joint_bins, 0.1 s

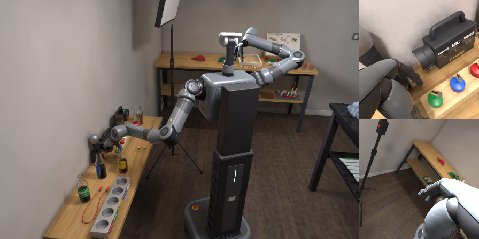R joints 51 109 -22 126 97 -73 44, 506 -314 518, 0 0 -100, 100 0 0, 96, tips 17 -13 122, 29 106 123, 6 107 125, -18 107 121. L joints -45 37 32 101 48 -46 37, 224 671 62, 16 -22 -96, -50 -86 11, 43, tips 17 -6 124, 27 -86 125, 6 -44 75, -13 -40 67. Torso joints 752. Base. Camera -1252 681 1084, 84 -26 -49, -29 -96 1

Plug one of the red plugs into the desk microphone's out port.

128 128 128 128 128 128 128 255 128 128 128 128 128 128 128 128 128 128 128 128 130 127 126 126 126 129 128 106 128 132 128 128 123 128 128 128 129 128 128 129 128 128 128 128
